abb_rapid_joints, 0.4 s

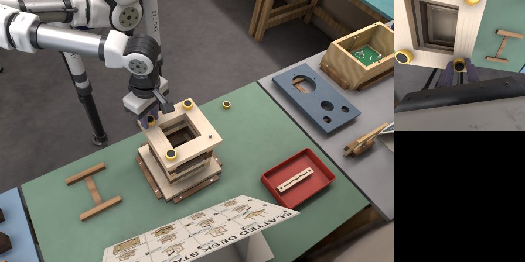R joints 86 108 -79 138 -70 83 31, 544 -71 208, 0 0 -100, 37 -93 0, 29. Torso joints 660. Base. Camera 980 -242 841, -45 34 -83, 53 84 6
MoveAbsJ [85.8,108.2,-79.2,137.8,-69.9,83.5,30.8], vmax, fine, tool0;
g_MoveTo 28.6;
Set_torso [660.3];
Set_base [0.0,0.0,0.0];

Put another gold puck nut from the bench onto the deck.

MoveAbsJ [86.0,109.2,-79.8,137.7,-69.6,82.5,84.9], vmax, fine, tool0;
g_MoveTo 0.0;
Set_base [0.1,0.0,0.0];
